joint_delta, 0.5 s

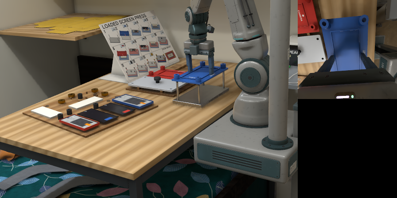R joints -9 11 -41 128 5 42 54, 377 -191 952, 0 -7 -100, -100 -1 0, 85. Torso joints 481. Base. Camera -539 1342 1461, 58 -75 -33, -80 -59 -7

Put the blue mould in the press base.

R560588553534596394418490 B500500500
